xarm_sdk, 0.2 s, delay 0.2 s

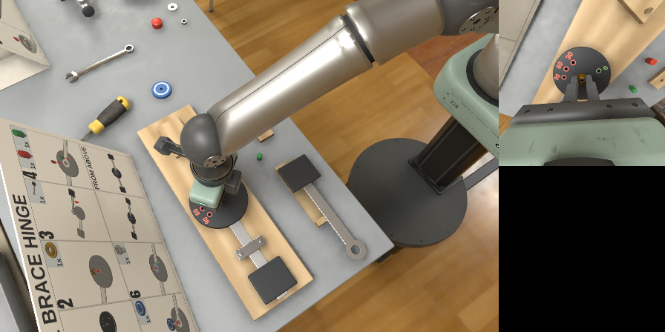R 676 -124 47, -1 0 -100, -78 -62 1, 15. Camera 790 146 791, -24 -35 -90, -83 56 1
arm.set_servo_cartesian([676.2, -124.0, 46.7, 179.6, 0.3, -51.6])
arm.set_gripper_position(114)

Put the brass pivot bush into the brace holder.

arm.set_servo_cartesian([676.4, -124.0, 43.9, 179.8, 0.4, -51.5])
arm.set_gripper_position(0)
